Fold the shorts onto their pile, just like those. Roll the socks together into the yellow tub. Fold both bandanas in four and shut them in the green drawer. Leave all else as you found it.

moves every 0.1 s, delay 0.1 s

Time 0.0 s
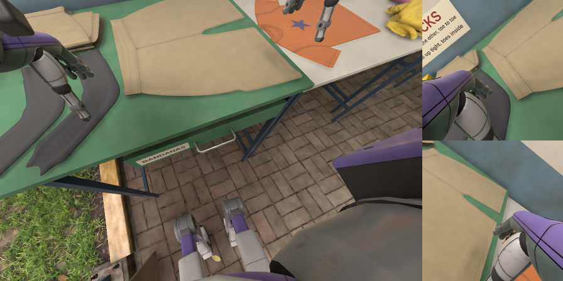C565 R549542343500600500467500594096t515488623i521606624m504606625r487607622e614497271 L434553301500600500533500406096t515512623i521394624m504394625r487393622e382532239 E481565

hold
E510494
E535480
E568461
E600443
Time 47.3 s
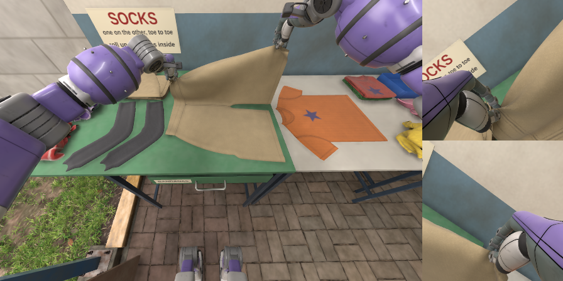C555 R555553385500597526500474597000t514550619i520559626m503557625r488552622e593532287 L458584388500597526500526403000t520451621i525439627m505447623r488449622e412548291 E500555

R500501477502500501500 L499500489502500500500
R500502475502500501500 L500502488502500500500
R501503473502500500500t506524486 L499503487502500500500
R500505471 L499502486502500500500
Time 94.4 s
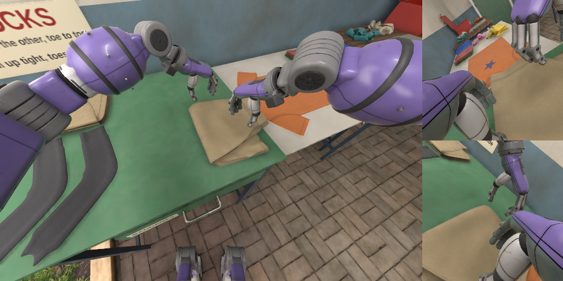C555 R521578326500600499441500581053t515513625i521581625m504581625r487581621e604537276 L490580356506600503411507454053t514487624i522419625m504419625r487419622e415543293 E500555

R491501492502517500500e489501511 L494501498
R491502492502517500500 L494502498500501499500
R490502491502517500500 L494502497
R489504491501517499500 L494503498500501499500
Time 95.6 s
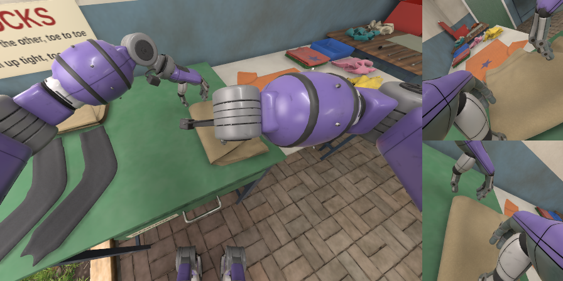C555 R507583315503600507517493598054t515513625i521581625m504581625r487581621e577543294 L483584353509599504409510459053t514487624i522419625m504418625r487419622e409547288 E500555

R487509492501517500500e466472516 L497508499500501499500
R487509492502517499500e462470514 L497508499
R487509492502518499500e461473511 L498508499500501500500
R486509492501517500500e462479507 L499507500501502499500
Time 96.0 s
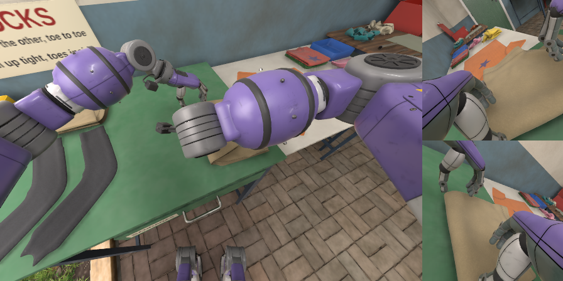C555 R501587312505599509542490590054t515513625i521581625m504581625r487581621e561534300 L482588353510599504409511460053t514487624i522419625m504418625r487419622e408549286 E500555

R487509493501516500500e465486504 L499507500
R492505496501510500500e478494501 L499504500
hold
hold
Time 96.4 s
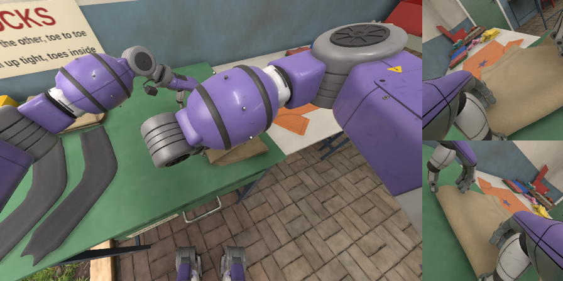C555 R497590309507599510560488579054t515513625i521581625m504581625r487581621e547527302 L481590353511599505408512462053t514487624i522419625m504418625r487419622e408550286 E500555

hold
R500506499 L499506500
R500511499e497500500 L499511500
R499513500e494497500 L499513500
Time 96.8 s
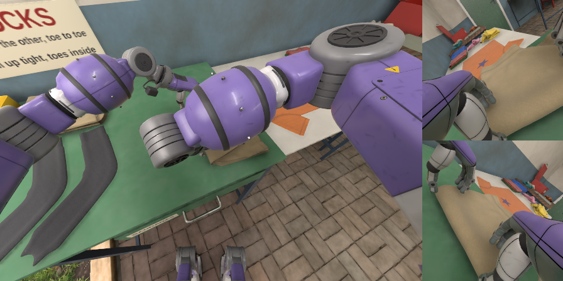C555 R497591309507599510561488579054t515513625i521581625m504581625r487581621e547528302 L481591353511599505408512462053t514487624i522419625m504418625r487419622e408551286 E500555

R499512500e494497500 L499512499
R500511500 L500511499
R500509500 L500510500
R500506500 L500507500
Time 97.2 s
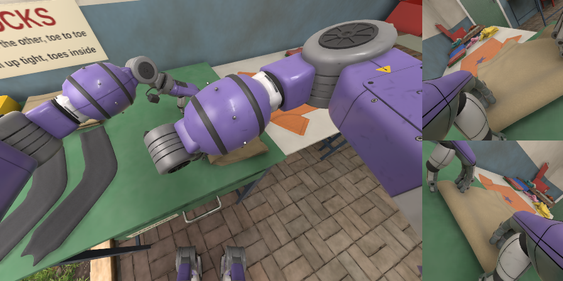C555 R496597309507599510560488579054t515513625i521581625m504581625r487581621e545528302 L481597352511599505408512462053t514487624i522419625m504418625r487419622e408553285 E500555

R500504500t500502500i500497500m500498500r500498500 L500504500t501498500i499502500m500503500r500502500
R500503500500500499500t501505500m500499500r500495500 L500502500t501495500i499503500m500501500r500506500
R500502500501500499500t500502500i500498500m500498500r500498500 L500502500500500499500t500498500i500502500m500502500r500502500
R501502501501500499500t501505500i500497500r500496500 L500502501501500498500t500496500i500502500r500504500
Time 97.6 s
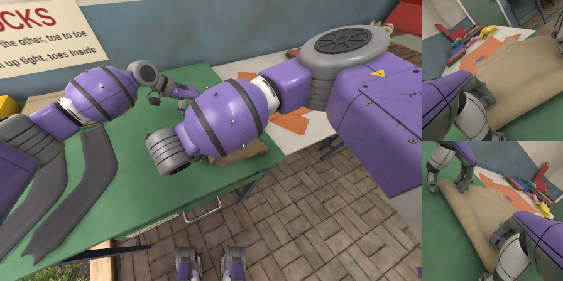C555 R496598309508599510560487579052t515514625i521580625m504580625r487579621e544529303 L481598352512599505408513462051t515485624i521420625m504419625r487421622e408554285 E500555

R502502501501500499500t501516498i500491499m501495499r500496500 L501502501501500498500t501486498i500508499m500505499r500504500
R502502502502500498500t502528494i499484498m501492499 L502502501500500498500t502474494i500515498m500508498
R502502502502500498500t502529491i499481496m500490498r500496500 L502502501500500498500t502472492i499517497m500510498r500504500
R501501501t503529488i499479494m500487497r500494500 L502501501501500498500t503471488i499520495m501513497r500506500
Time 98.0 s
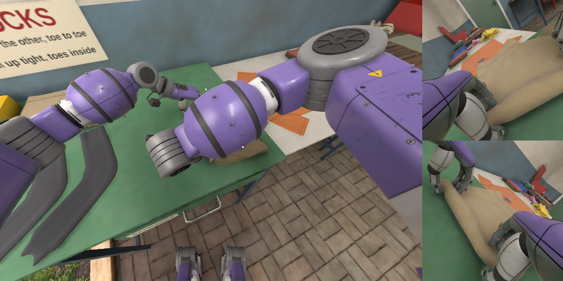C555 R497598309509599512560485578030t516529623i521573625m504576624r487575622e544529302 L482599353515599506409516462030t516471622i521428624m504424624r487425622e408555284 E500555

R501501501501500499500t502517494i500484496m500489498r500493500 L502501501t502481492i499516495m501511498r500507500
R502501502502500499500t501507498i500487497r500493500 L502501501501500499500t501489497i500513497r500507500
R502501502502500499500t500504499r500494500 L502502502501500498500t500492498m500506500r500506500
R502501501501500499500t500503500i500489498m500494500r500494500 L503502502t500493498i500512498r501505500
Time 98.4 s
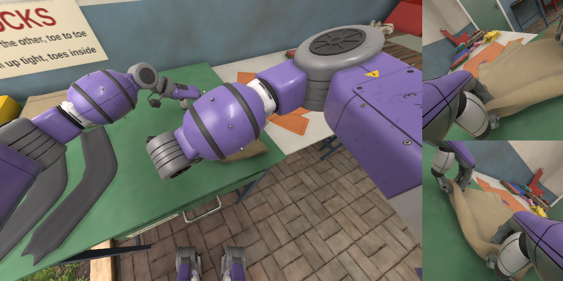C555 R498598310511598515560481578005t517546618i521564624m504566623r487567622e543529303 L483598353517598507409519462006t517455618i520436623m505434623r487433622e408556284 E500555

R502501502501500499500t500505499 L503502502500500499500t500491497i500512497m500506499r501505500
R502502502501500499500t500507498i500488497m500495499r500496500 L503502501501500498500m500506499
R502502502501500498500t500512496i499486496m500493498r500496500 L503502501t500486495i500513496m500507499r500503500
R502502502 L503502501500500499500t501483493i499515495m500508498r500503499
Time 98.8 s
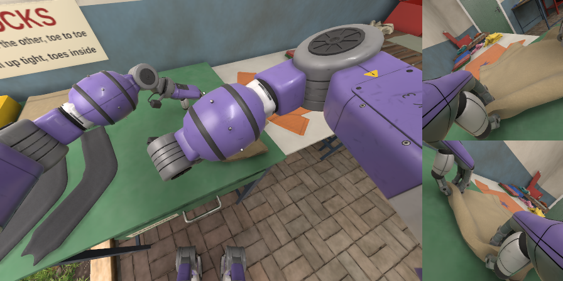C555 R498598311513598517559479578004t518543620i521562625m504563624r487562622e543529303 L484598354520598508410522463006t518458620i521438624m504437624r488438622e408557284 E500555

R503502502t500516493i499483494m500492498 L503502502t501479490i499518493m500509496
Rt501521490i500480492m501491497r501497499 Lt502476488i499520492m500510496r500503500
R502501501501500500500t502522489i500479492m501490496 L503502501500500500500i499521492
R502501502t502523488i499478491m501490496r500497499 Lt502476487m500510496r500503500
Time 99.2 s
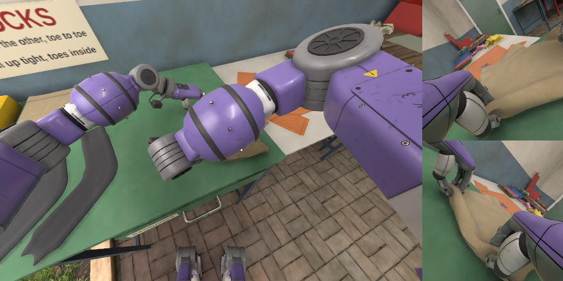C555 R499598312514597518559477577003t518544620i521562625m504561625r487560622e543529303 L485598354521597508410523463004t518457620i521438625m504438624r488440622e409557284 E500555

R502502502t501524487i498477490m500489495 L502503502500500499500t502475487i500522491m501511496
R502502502500501499500r500497500 L502503502r500503499
Ri497476490
Li497523491m500511495
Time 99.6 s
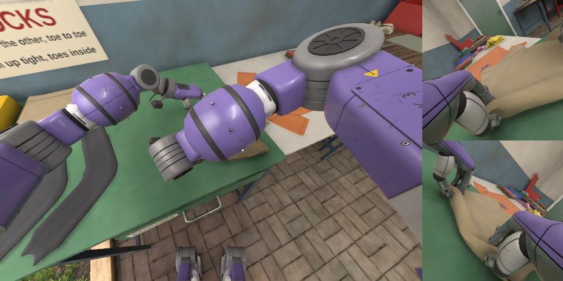C555 R500598312515597519559476577002t520545620i524563626m504561625r487558622e543529303 L485598355523597509410524463003t519456621i523438625m505439625r488441622e410558284 E500555

hold
Rr500498499 Lt501474486
Lm500511495r500503500
hold
Rm501489496 Li500524490
hold
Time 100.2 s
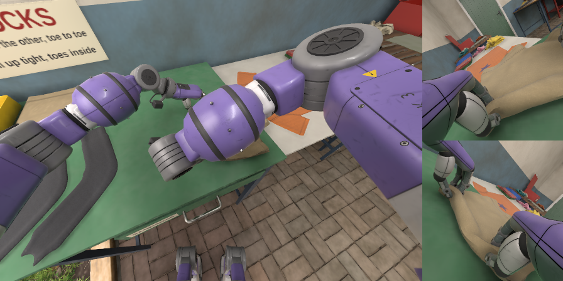C555 R500598312515597519559476577002t518545620i519563625m504560625r487557622e543529303 L486598354523597509410524463003t518456621i519438625m504440625r487443623e410558284 E500555

Rt501524487i501475490 Lm501511495
R501501500 L500501501
R502496500t501525487r500498500 L501497501
R503490501500500500500i497475490e504490500 L502491502501499500500e498493503
R504487501t500526486m500488495e503488500 L503487502
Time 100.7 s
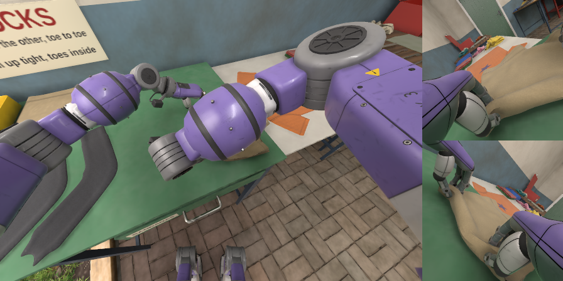C555 R500597312515597519559476577002t520545621i523563626m504560625r487556622e543528302 L486597354522597509410524463002t518456621i519438625m504440625r487444622e410557284 E500555

R503485500i499474489r501498499e502482500 L502485501
R502485500500499500500m501489495e499477499 L502484500t502473485
R502485501t501526485i501474489r500498500e499479498 L501484500500499499500m500511495
R502484500501499499500i497474489e499480498 L501484500
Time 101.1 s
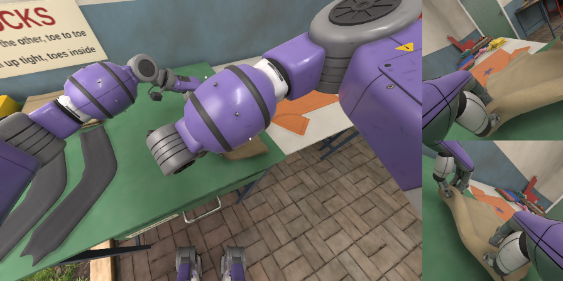C555 R501590312515597520558475577001t523544621i524562626m504558625r488555622e544520302 L487590355523597510411525462002t518456621i519438625m504440625r487444622e409554285 E500555

R502483500t497527485e497476497 L501483500500499499500
R501483500t497528485e500479496 L500483500500499499500
R501483501501499499500i498473489m500490495e501484497 L499482500501499499500
R502483500r500499500e501483496 L499484499500499499500r500502499
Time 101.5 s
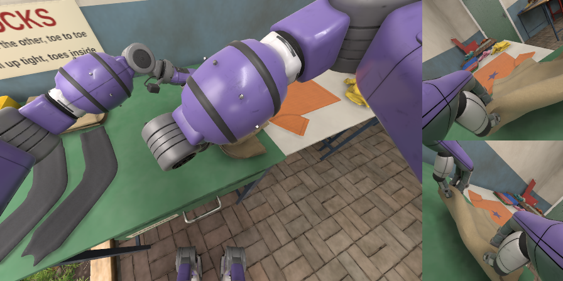C555 R502583312515597521557474578000t521545621i520563626m504557625r487553622e543511301 L487583355524597510412526461002t518456621i519438625m504441625r487444622e408551286 E500555

R501481500501499499500e499475494 L499480500501498499500
R501482499501498499500t499528484i497472488m501489495r500498499e500479494 L499482498500498499500
R502481500501497499500i497472488e504481494 L498481498501497498500
R503480501501496499500t498529484e508482494 L496480498501496498500
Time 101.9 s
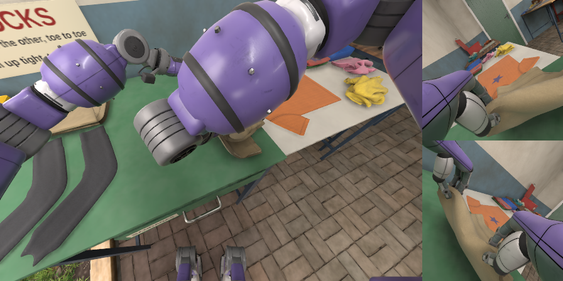C555 R503575312516596523555472579000t523544621i523562627m504557625r487553622e544502299 L487575354525596512413528459002t518456621i519438625m504441625r487444622e406548286 E500555

R503478500501495499500m501488494e510485494 L495478498501495498500
R503477500502494499500e512486494 L494477497501494498500
R503478501502493498500e511484493 L493478496501493498500
R503478501502493498500e512483492 L493478495501493498500
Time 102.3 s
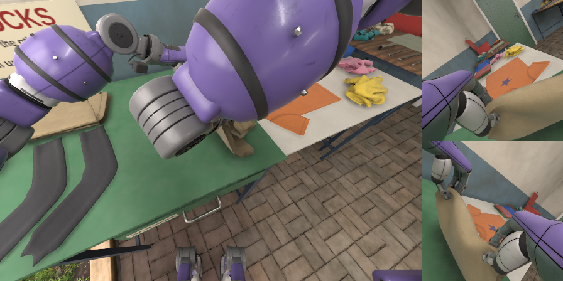C555 R504565313515595527547469582000t523545622i522562627m505557625r487552621e548495296 L484566353527595516418531452002t518456621i519438626m504441625r487444622e402544284 E500555

R504478501502492499500e515483490 L492478495501492498500
R504478501503492499500e517485491 L492478495501491498500
R504479502503492499500e517488491 L493479495502491498500
R503481502502491499500e518488490 L492480494502492498500
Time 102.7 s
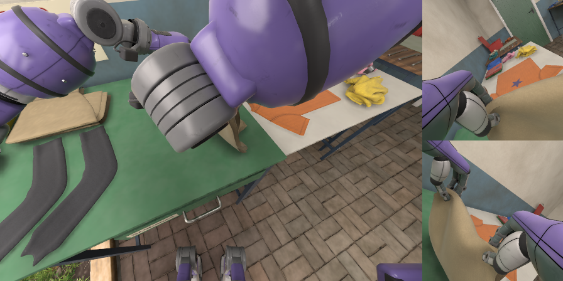C555 R505556314514594532537465586000t523545622i522563627m505556625r487552621e554488292 L481556351527594521425534443002t517456621i519438626m504441625r487444622e397541281 E500555

R503482502502491499500 L492482494501492498500
R503483502502492499500 L492482495502492498500
R503483503502492499500e520498494 L493483494502492498500
R502484503503492500500 L493485494501491498500
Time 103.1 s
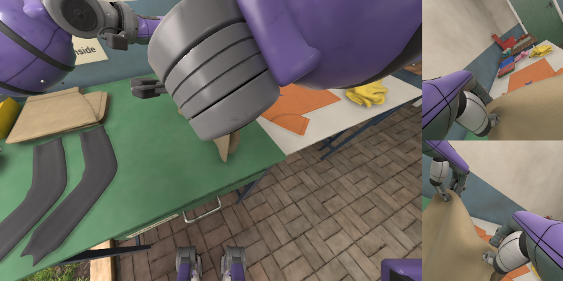C555 R507548315511593536525462589000t523545622i522563627m505556625r487552621e562483288 L478548349527592527434538435002t517456621i519438626m504441625r487444622e393537278 E500555

R503485503503491500500 L492485494501491498500
R502485503502491500500 L492485493502491499500
R502486503502491500500 L492485492502491499500
R502486504503491500500e521505493 L492486493502491499500
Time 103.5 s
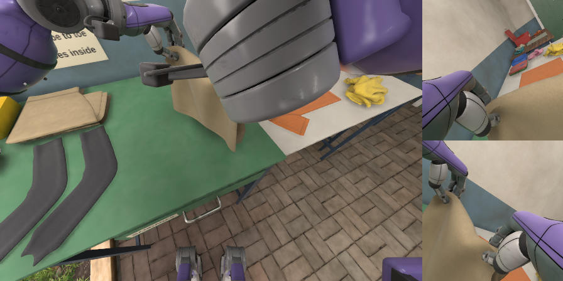C555 R507541316505591541513459590000t524545621i522563627m505556625r487552621e571483285 L474542347525591533444541428002t517456621i519438626m504441625r487444622e390535275 E500555

R501486504503491500500e522511496 L492486493502491499500
R501487504502490500500e523516497 L492487492502490499500
R501488504502490500500e523518498 L492487491502490499500
R501488505502490500500e522518497 L493487491502490499500
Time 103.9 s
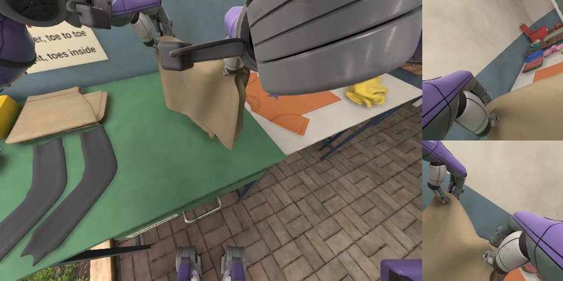C555 R508535318500590545499455590000t524545621i522563627m505556625r487552621e581487282 L470536343522589539456545422002t517456621i519438626m504441625r487444622e388533273 E500555

R500488505503490500500e521513494 L492488491502490499500
R500489505503489501500 L492489490502490499500
R500489505502489501500 L492489489502489499500
R500490506502489501500r500499500 L493490489502489499500
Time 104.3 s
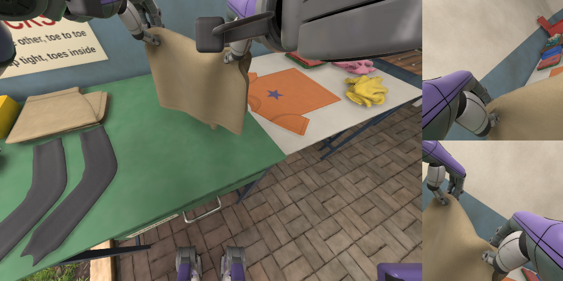C555 R508530321492588547485452587000t524545621i522562627m505556625r487552621e590493280 L467530339517588545469548418002t517456621i519438626m504441625r487444622e387531271 E500555

R499492506502490500500 L494492491502490500500
R499495503502493500500 L496495494501493500500
hold
hold
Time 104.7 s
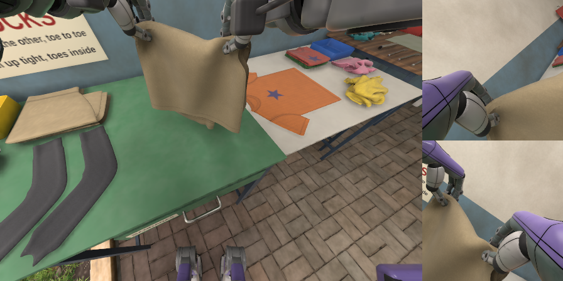C555 R507528323486587548475450583000t524546621i522562627m505555625r487551621e596496276 L464528336512587548480550416002t517456621i519438626m504441625r487444622e387529272 E500555

hold
hold
hold
hold
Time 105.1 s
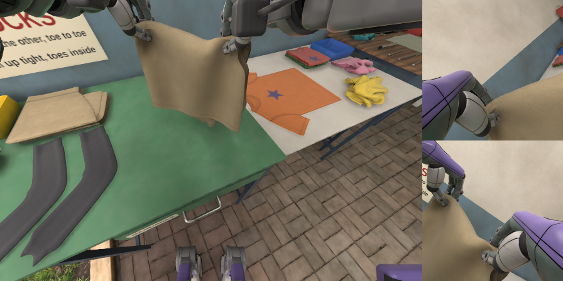C555 R507528322486586548475450583000t525546621i522562627m505555625r487551621e596496276 L464528336512587548480550416002t517456621i519438626m504441625r487444622e387529272 E500555

hold
hold
hold
hold
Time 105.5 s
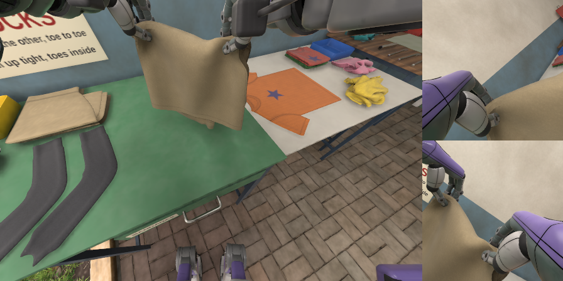C555 R507528322486586548475450583000t525546621i522562627m505555625r487551621e596496276 L464528336512587548480550416002t517456621i519438626m504441625r487444622e387529272 E500555

hold
B502501505
B506503516
L499500501 B511506529
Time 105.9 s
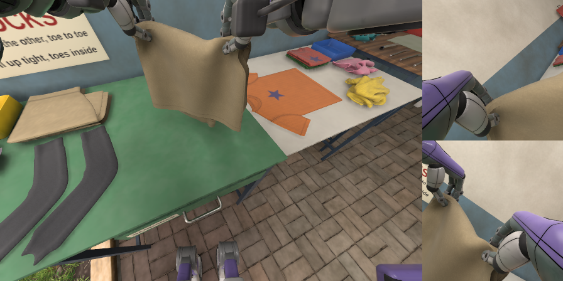C555 R507527323486586548475450583000t525546621i522562627m505555625r487551621e597496276 L464527336512587548480550416002t517456621i519438626m504441625r487444622e388529273 E500555

B516509541
B521512552
B524514561
B526516568
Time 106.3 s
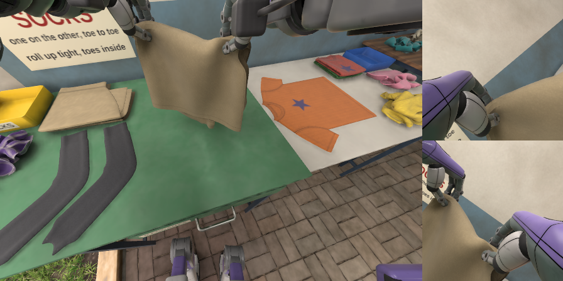C555 R507527322486586548475450583000t525546621i522562627m505555625r487551621e598496272 L464527336512587548480550416002t517456621i519438626m504441625r487444622e389529273 E500555

B528517571
B529517574
Ri498471488 B529517575
B527516571
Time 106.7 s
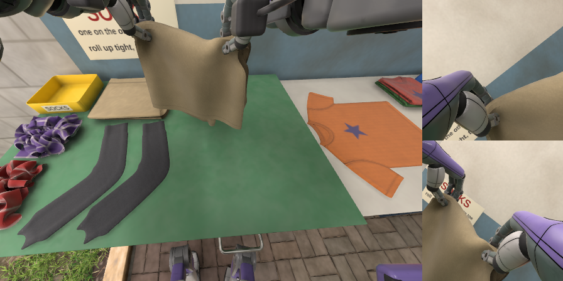C555 R507528322486587548475450583000t525546621i522562627m505555625r487551621e599496271 L464528336512587548480550416002t517456621i519438626m504441625r487444622e390529273 E500555

R500499499 B525515567
Rt497529483 B523514561
B520512550
B516509539
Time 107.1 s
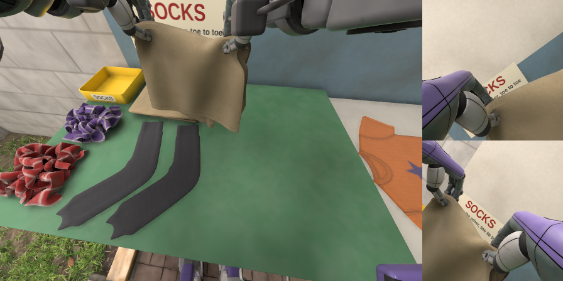C555 R507528323486587548475450583000t524546621i518562627m505554624r487551621e598496273 L464528336512587548480550416002t517456621i519438626m504441625r487444622e389529273 E500555

B511506528
Li501524490 B505503514
hold
hold
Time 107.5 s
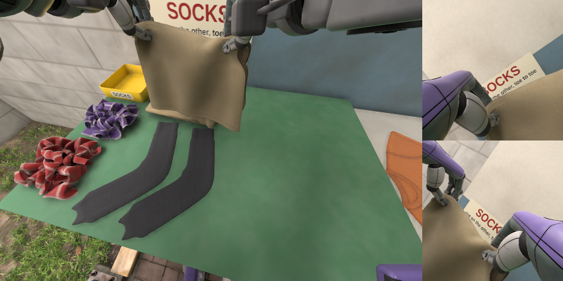C555 R507528323486587548475450583000t524546621i518562627m505554624r487551621e596496276 L464528336512587548480550416001t517456621i516438625m504441625r487444622e387529272 E500555

Ri501471487
hold
hold
hold
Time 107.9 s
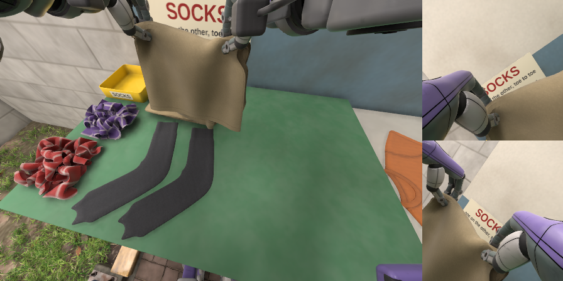C555 R507528323486586548475450583000t526546621i521562627m505554624r487551621e596496276 L464528336512587548480550416001t517456621i516438625m504441625r487444622e387529272 E500555

hold
hold
R500500500 L500500500
hold
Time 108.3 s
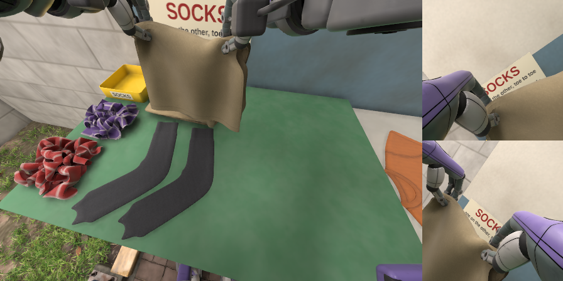C555 R507528323486586548475450583000t526546621i522562627m505554624r487551621e596496276 L464528336512587548480550416001t517456621i516438625m504441625r487444622e387529272 E500555

hold
hold
hold
hold
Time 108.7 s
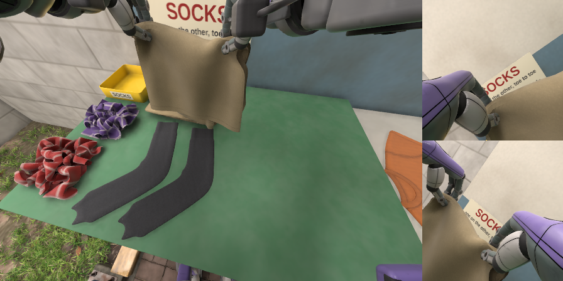C555 R507528323486586548475450583000t526546621i522562627m505554624r487551621e596496276 L464528336512587548480550416001t517456621i516438625m504441625r487444622e387529272 E500555

hold
hold
hold
hold
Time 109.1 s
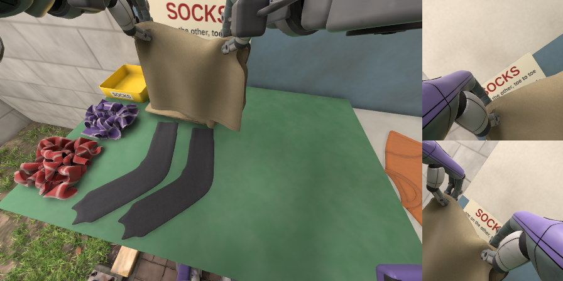C555 R507528323486586548475450583000t526546621i522562627m505554624r487551621e596496276 L464528336512587548480550416001t517456621i516438625m504441625r487444622e387529272 E500555

R499499502 L499499502
R497498515501500500500 L497497514501499500500
R494496529501499501500 L494496526502499500500
R493496535501499501500 L493496532502499499500
